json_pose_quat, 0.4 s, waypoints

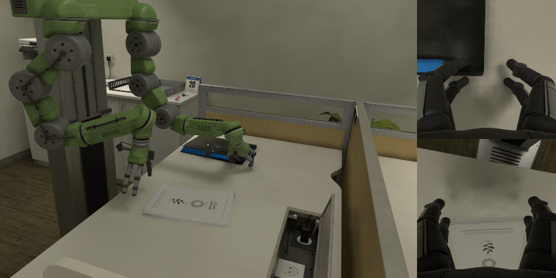R 243 -97 72, -11 -3 -99, -25 97 0, 126, tips 18 -76 145, 18 76 146, -18 76 146, -18 -76 146. L 494 372 31, 0 64 -77, 100 0 0, 63, tips 18 40 147, 18 -39 147, -18 -40 147, -18 40 147. Base. Camera 916 -966 653, -38 85 -35, 91 42 3
{"right": {"position": [0.243, -0.097, 0.072], "rotation": [0.057, 0.125, -0.991, 0.007], "gripper": 0.126, "thumb": [0.018, -0.076, 0.145], "index": [0.018, 0.076, 0.146], "middle": [-0.018, 0.076, 0.146], "ring": [-0.018, -0.076, 0.146]}, "left": {"position": [0.494, 0.372, 0.031], "rotation": [0.241, -0.665, -0.663, -0.243], "gripper": 0.063, "thumb": [0.018, 0.040, 0.147], "index": [0.018, -0.039, 0.147], "middle": [-0.018, -0.040, 0.147], "ring": [-0.018, 0.040, 0.147]}, "base": [0.000, 0.000, 0.000]}

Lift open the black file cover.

{"right": {"index": [0.018, 0.075, 0.145], "ring": [-0.018, -0.076, 0.145]}, "left": {"position": [0.494, 0.383, 0.027], "rotation": [0.242, -0.666, -0.663, -0.243], "gripper": 0.064, "index": [0.018, -0.040, 0.147]}}
